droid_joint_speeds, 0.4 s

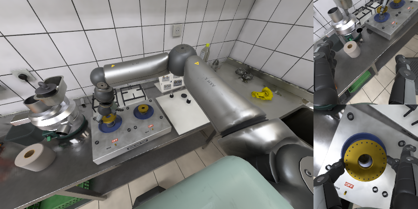R joints 103 7 -104 88 -64 -4 -132, 599 75 983, 32 19 -93, 55 -84 2, 80, tips 0 -50 145, 23 84 143, 0 47 147, -23 83 144. L joints 104 143 -74 129 -64 45 135, 280 479 1159, 73 -46 -51, -65 -70 -30, 126, tips 0 76 145, 23 -74 147, 0 -74 147, -23 -74 147. Torso joints 743. Base. Head -24 45. Camera 128 -29 1472, 65 -29 -71, -40 -92 0

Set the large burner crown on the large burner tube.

[-0.04, -0.04, -0.02, -0.04, 0.04, -0.02, -0.04, 0.48, 0.000, 0.000, 0.000, 0.000, 0.000, 0.000, 0.000, 0.000, 0.000, 0.000, 0.000, 0.000, 0.00, 0.00, 0.00, 0.00, 0.00, 0.00, -0.01, 0.00, 0.000, 0.000, 0.000, 0.000, 0.000, 0.000, 0.000, 0.000, 0.000, 0.000, 0.000, 0.000, 0.000, 0.000, 0.000, 0.000, 0.00, 0.00]
